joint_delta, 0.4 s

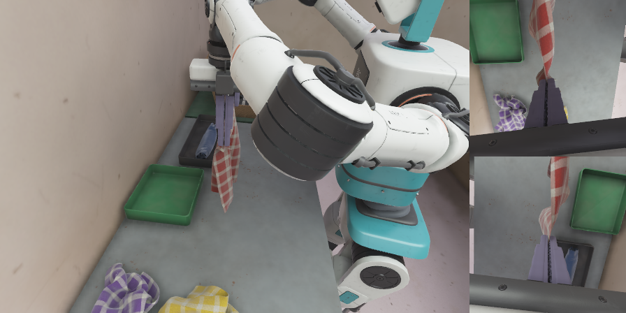R joints 125 11 -109 82 129 -81 -37, 449 3 312, -2 8 -100, 98 17 0, 2. L joints 116 47 -93 107 -68 100 -13, 412 208 313, 0 0 -100, -96 -28 0, 2. Torso joints 389. Base. Camera 260 681 624, 21 -78 -58, -96 -28 4

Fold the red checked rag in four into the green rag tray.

R500500500500500500500498 L500500500500500500500498 B500500500
